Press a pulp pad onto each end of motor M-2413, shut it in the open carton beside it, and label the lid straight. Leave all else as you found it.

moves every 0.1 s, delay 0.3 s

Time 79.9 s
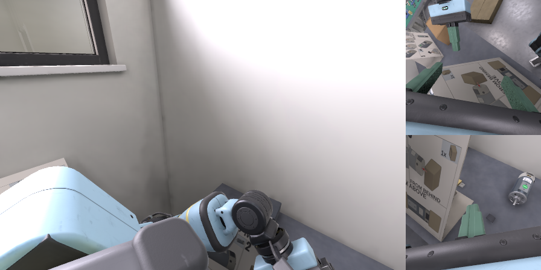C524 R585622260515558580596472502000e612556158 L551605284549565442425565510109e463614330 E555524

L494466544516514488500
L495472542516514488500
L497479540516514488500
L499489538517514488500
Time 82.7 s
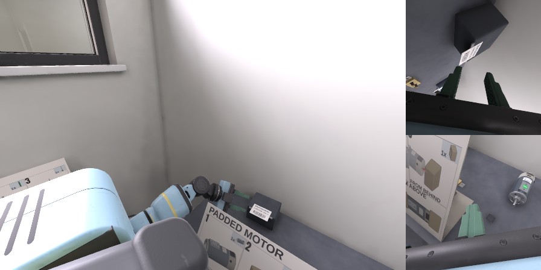C524 R585622260515558580596472502000e613556158 L543638381590543503534424555043e438615327 E555524

L499503500
hold
hold
L509505498
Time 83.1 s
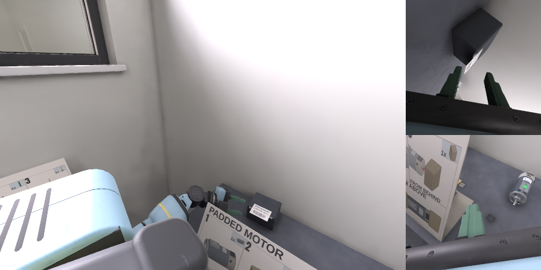C524 R585622260515558580596472502000e613556158 L541643382593535507530413540043e439620320 E555524

L518509496
L523511498
L523510500
L518507501
L512504500500500500460
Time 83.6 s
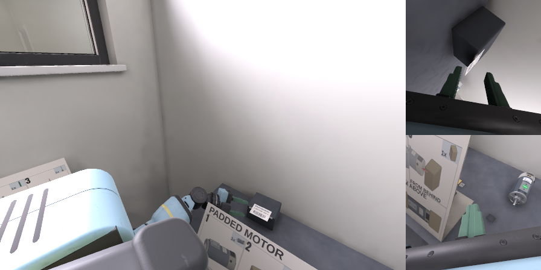C524 R585622260515558580596472502000e613556158 L545645381593535507530413540043e442621320 E555524

L506502500500500500460
L502502500500500500463
hold
hold
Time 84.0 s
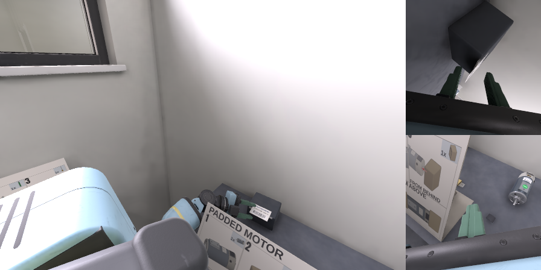C524 R584622260515558580596472502000e612556158 L553648381593535507530413540037e450622321 E555524

hold
L500501500
hold
hold
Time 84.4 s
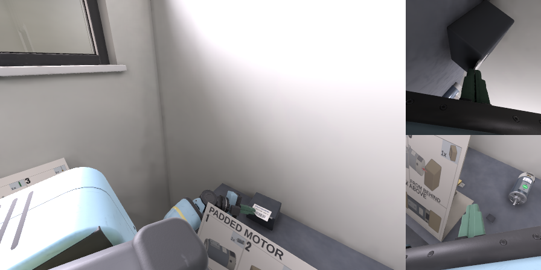C524 R585622260515558580596472502000e613556158 L553648381593535507529413540000e450622321 E555524

L501500500502500504500
L501500499505500507500
L501499499507500509500
L501498499507500509500
L501495499506500509500
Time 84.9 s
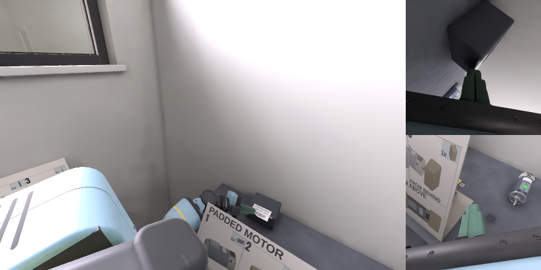C524 R585622260515558580596472502000e613556158 L554648381593537507532413539000e450621322 E555524

L501492498505500507500
L500486497503501503500
L499478495
L494469492498500495500
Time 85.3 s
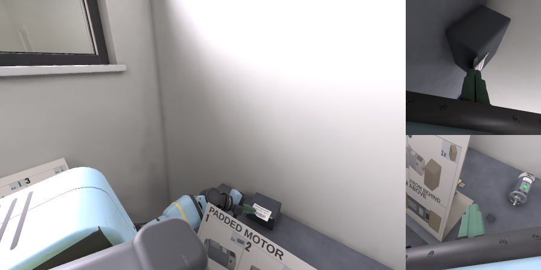C524 R584622260515558580596472502000e612556158 L553648381586549512544415530000e447618325 E555524

L490471488495500493500
L490471489494501491500
L492474491494501492500
L496485494496500495500
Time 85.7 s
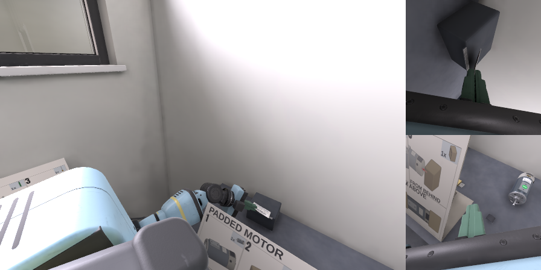C523 R585622260515557580596472502000e613556158 L553640379586550513545415529000e444616327 E555524

L499495497
hold
hold
hold
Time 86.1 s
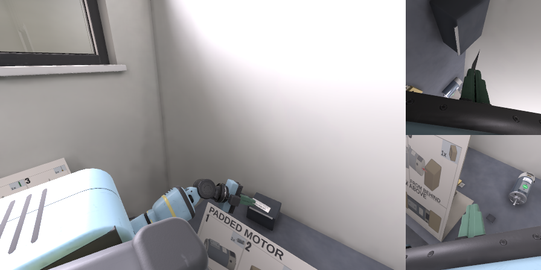C524 R585622260515558580596472502000e613556158 L549630375590542509536414535000e438616325 E555524

hold
L503488499501503499500
L506475499502505497500
L509463498503507496500
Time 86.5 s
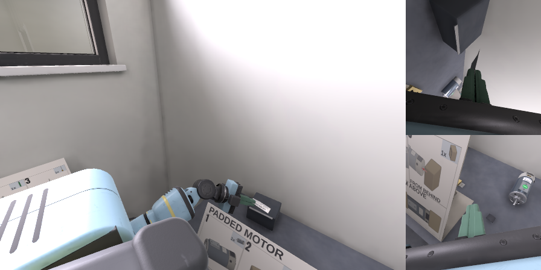C524 R585622260515558580596472502000e612556158 L549630375591541509536414536000e438616325 E555524

L511457496503508496500e511491513
L513452494502507496500
L514452492502506497500
L514453490501504498500
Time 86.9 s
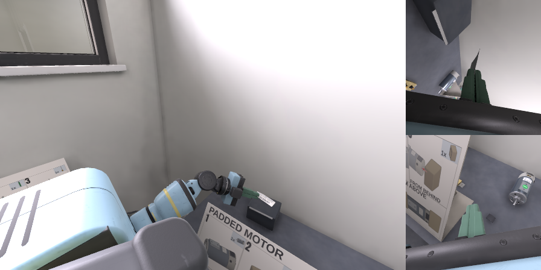C524 R585622260515558580596472502000e613556158 L552617374593537503535411530000e439613328 E555524

L513453487
L513456484500499501500
L512458481499497502500
L509462477498495503500e514489510
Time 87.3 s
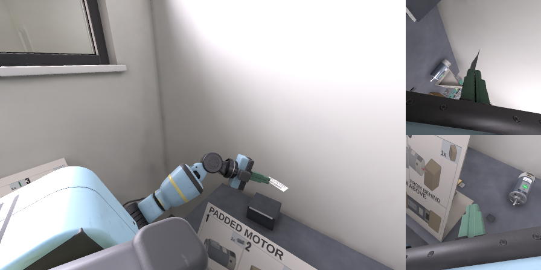C524 R585623260515558580596472502000e613556158 L558597371594533497533409526000e445608335 E555524

L506466474497493504500e515491509
L504474475497492504500
L502482480497493504500
L501490489498496502500
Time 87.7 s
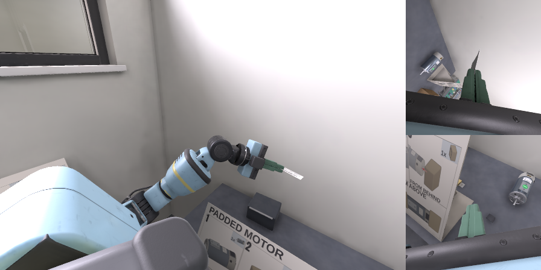C524 R585623260515558580596472502000e613556158 L563579362593537502535411529000e450602341 E555524

L500497496
hold
hold
hold
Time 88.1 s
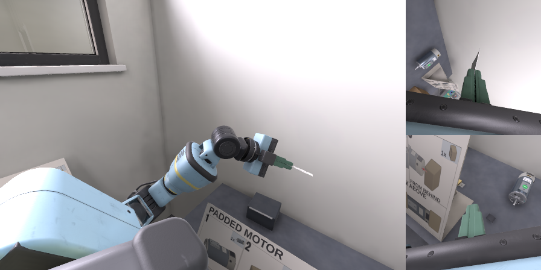C524 R584622260515558580596472502000e612556158 L563572355591541508536414535000e455599344 E555524

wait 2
L500500501500499500500 B500497499
B501494498
B501491496
B502488495
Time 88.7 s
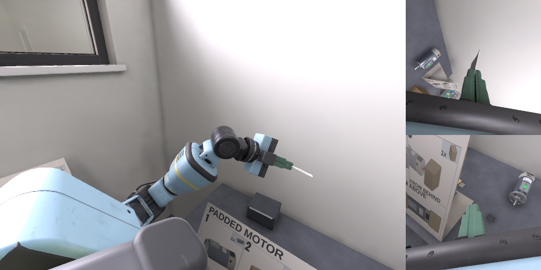C524 R584622260515558580596472502000e612556158 L563572355591541508536414535000e455599344 E555524

B502484495
B502481494
B502479492
B503477491
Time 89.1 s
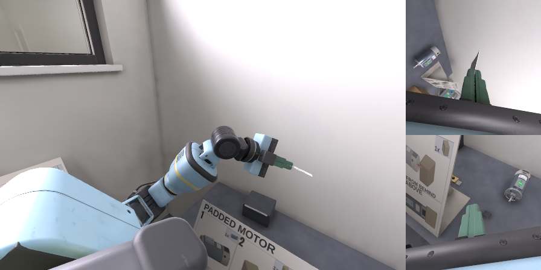C524 R585622260515558580596472502000e612556159 L564572355591541509536414535000e455599344 E555524

B503474491
B503472490
B504470489
B504467488
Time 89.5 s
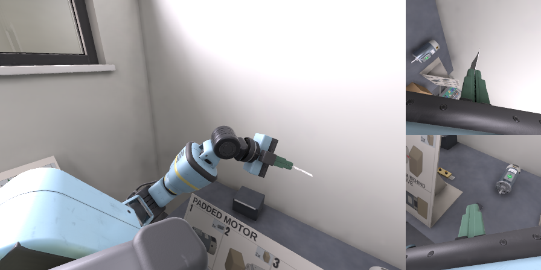C524 R585622260515558580596472502000e612556159 L564572355591541509536414535000e454599344 E555524

B504466488
B504465487
L500500499 B504463486
B504462486
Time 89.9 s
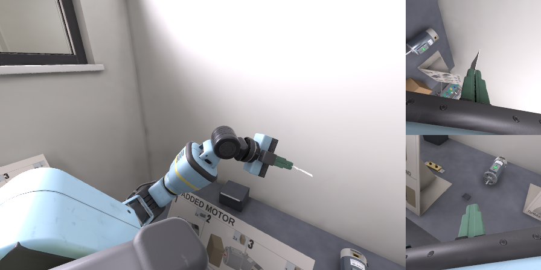C524 R584622260515558580596472502000e612556160 L564572355591541509536414535000e453599345 E555524

B504462486
B505461486
B505461486
B504461486
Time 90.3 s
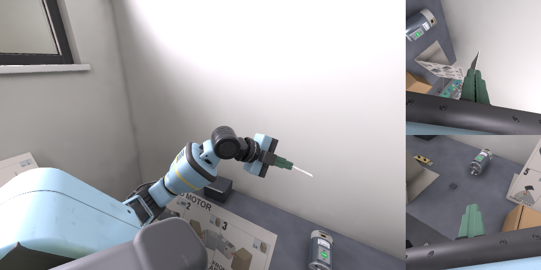C524 R584622260515558580596472502000e611556160 L564572355591541509536414535000e453599345 E555524

B504461486
B504462486
B504463487
B504464487
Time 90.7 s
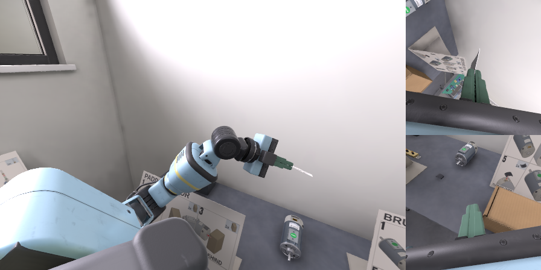C524 R584622260515558580596472502000e612556158 L564572355591541509536414535000e455599343 E555524

B504465487
B504467488
B504469489
B504471489
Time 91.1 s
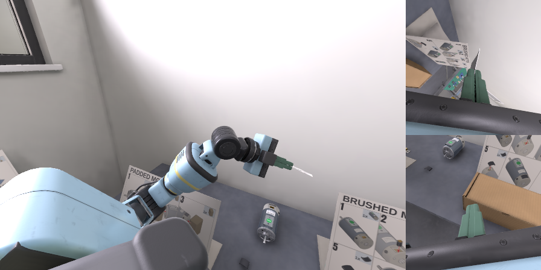C524 R584622260515558580596472502000e611556160 L564572355591541509536414535000e453599345 E555524

B503473490
B503475491
B503477492
B502480493
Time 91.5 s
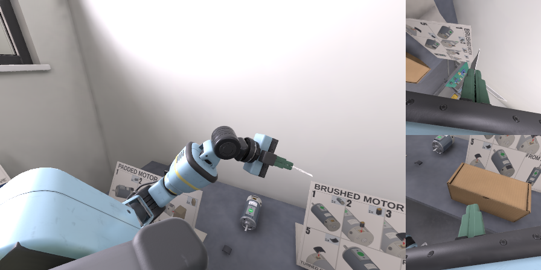C524 R584622260515558580596472502000e612556160 L563572355591541509536414535000e454599344 E555524

B502483494
B502486495
B501489496
B501492497
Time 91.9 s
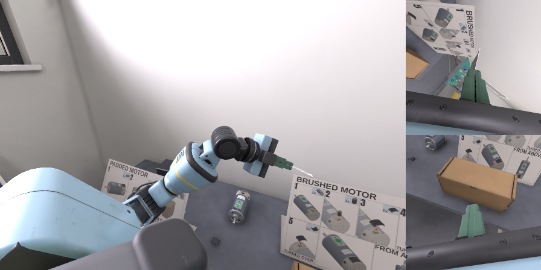C523 R584622260515558580596472502000e612556158 L563572355591541509536414535000e455599344 E555524

B501495498
hold
hold
hold
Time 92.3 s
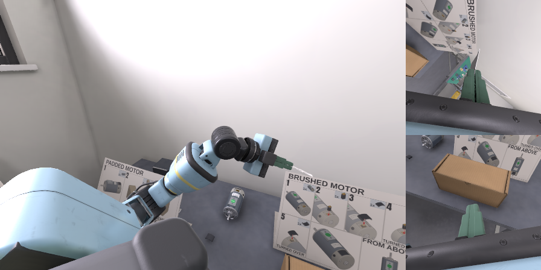C523 R584622260515558580596472502000e612556158 L563572355591541509536414535000e455599344 E555524

hold
hold
hold
E491505
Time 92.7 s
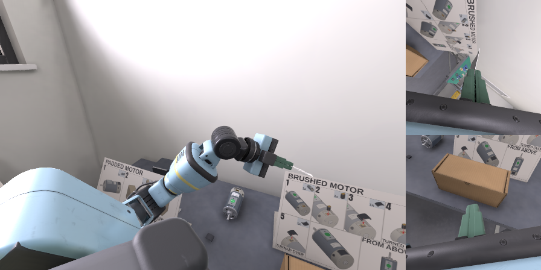C524 R585622260515558580596472502000e613556158 L564572355591541509536414535000e455599343 E555524

E468517
E435533
E402550
E377562
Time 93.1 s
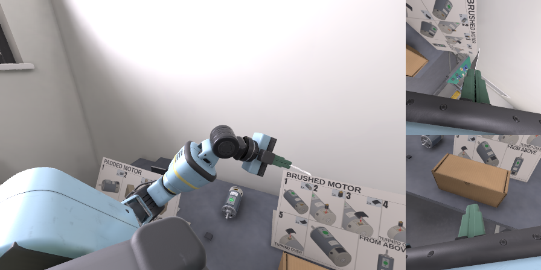C524 R584622262513558581596472504000e614555160 L561572356590541511535414536000e453599343 E554524

E366568
E369566
E386558
E416543
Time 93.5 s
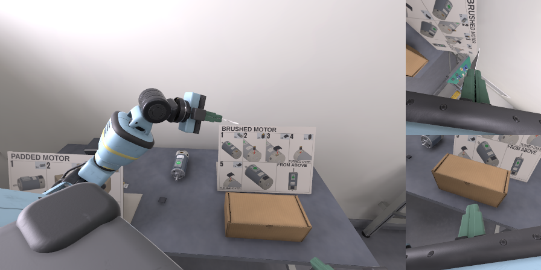C536 R561617295479558579586472543000e630550215 L502566372578541547517414547000e409594315 E530537

hold
hold
hold
hold
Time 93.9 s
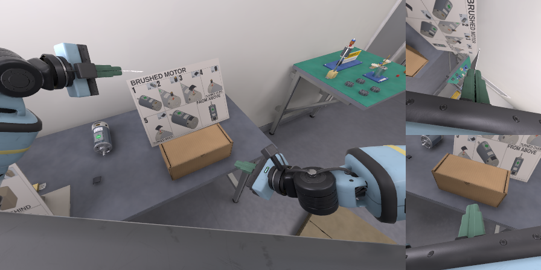C550 R523612320445558561557472578000e621545279 L435561360548541577494414550000e378588268 E503550

hold
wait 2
R497501505502498505500 L510506499502502500500
R494501511504495511500 L522513498505503501500
R493502516505492516500 L532520497506504501500
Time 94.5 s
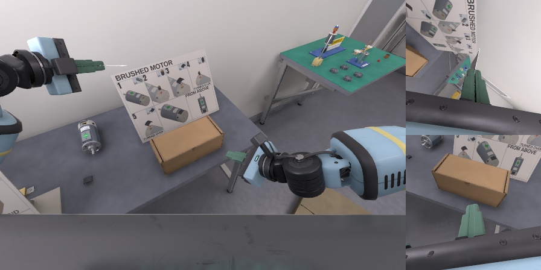C552 R519611321443558558553472580000e619545285 L430561358545541579492414550000e377588263 E500552

R492502518506490518500 L537524496507505501500
R490504517506490516500 L539531496508504501500
R488505517504490513500 L539535495507503500500e526530487
R487506517502489508500 L538538494505501500500e530532485
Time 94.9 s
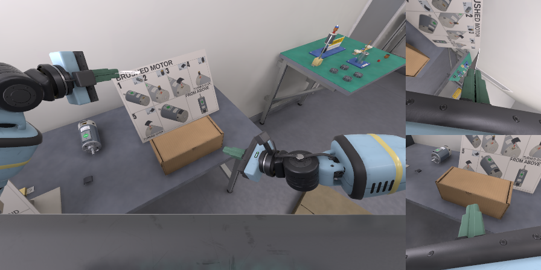C552 R516612327426540554550478584000e623558278 L442569357549535580496410542000e382595261 E500552

R486506519500488504500 L536541495504498499500e533532482
R485504524498487500500e480521510 L534543494504496498500e537532477
R485502530497485496500e475508521 L532543493503495498500e540530474
R486500534496485492500e470492533 L528540491501494499500e542527472
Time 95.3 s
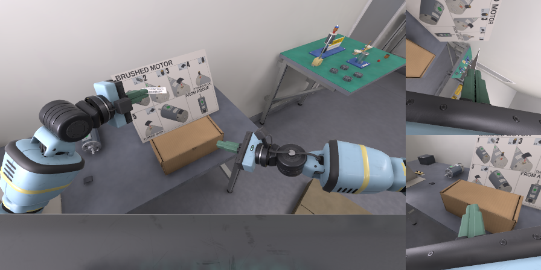C552 R511615334415529544539480590000e622571274 L457583355551529581497406535000e391605256 E500552

R486498535494485490500e466481539 L525538490500493499500
R488498535493487487500 L521533489499492498500
R489498534493489484500 L517529488498491498500
R490497533493490483500 L514525487498491498500
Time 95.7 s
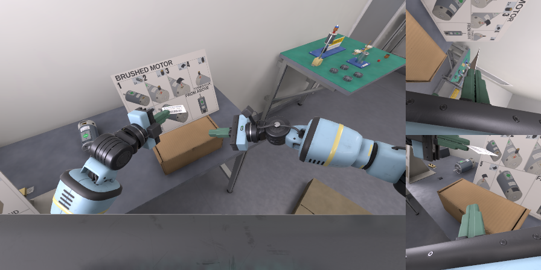C552 R505615347410537522517484597000e611576282 L471601351545525586492405531000e408618245 E500552

R491498531493491483500 L512523488498491498500
R493498527494493486500 L510519490498492498500
R495498521495495489500 L508515492499494499500
R498499511 L504509496
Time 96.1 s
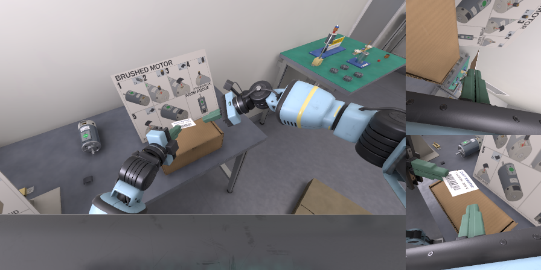C552 R499613363420561500496495600000e586562302 L479614345533526591484407532000e430625229 E500552

R499499504500500498500
hold
hold
hold
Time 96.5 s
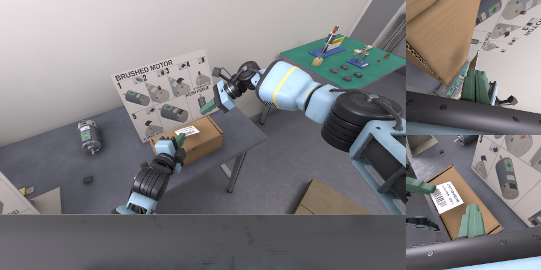C552 R498612369427568493491500600000e573559305 L481618343528526592482407532000e438625224 E500552

hold
hold
L500499499
hold
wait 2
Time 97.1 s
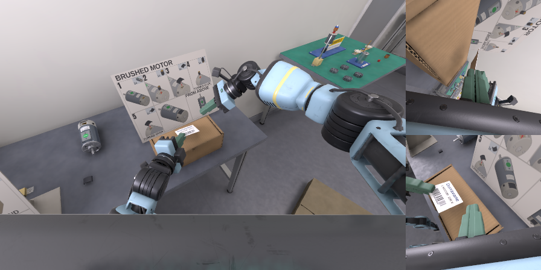C552 R498612369427568494492500600000e573559305 L481618343528526592482407532000e437625224 E500552

R493505494 L499505502497500498500
R486510489 L499510503494500496500
R481514486 L499513503493500496500
R479514486 L500514503492500496500
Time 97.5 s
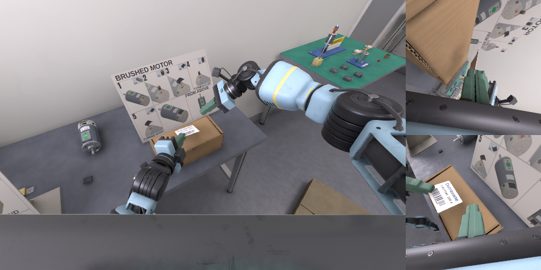C552 R497613368427568494492500600000e574560305 L481619343528528592481408534000e437626224 E500552

R479513486 L500513502494500497500
R480512488 L500511501
R482514490 L500508501
R485515492 L500505500
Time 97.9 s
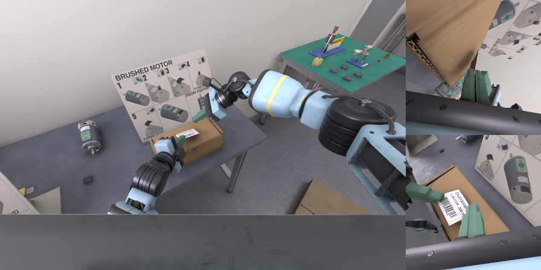C552 R488619362427568494492500600000e572563305 L481624344530535589475413543000e436626227 E500552

R491515495 L500502500
R495515496
R498512499
R499508500 L500500500500500500510
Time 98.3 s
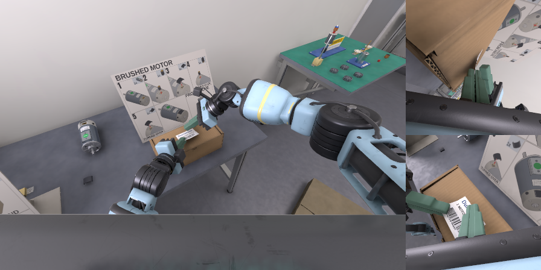C552 R482625359427568494491500600000e568566304 L481627344530535589475413543000e436626226 E500552

R500508499 L500499500500500499509
L500498500500500499509
L500497500
L500496498
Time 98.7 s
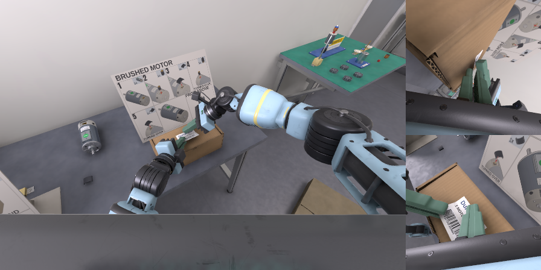C551 R481628359426567494492499600000e567568304 L481627345530536589475413543010e436626227 E500552

L497495493e501500493
L495493487
L493488479
L490484474
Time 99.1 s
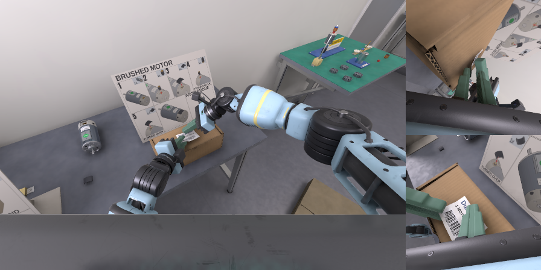C551 R481628359426567494492499600000e567568304 L481626344530535589475413543015e436626227 E500552

L490480472
L491480474
L495487485
hold
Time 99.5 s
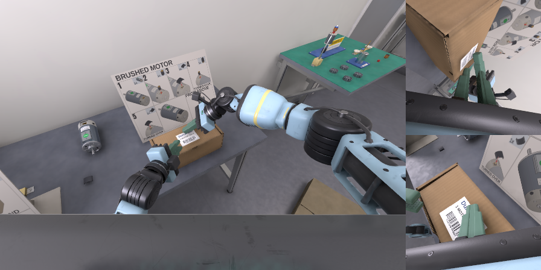C551 R481628359426567494492499600000e567568304 L477620334530535589475413543015e434625219 E500552

L500500501
hold
R502507499
R502501499499499498500
R501496500499498498510
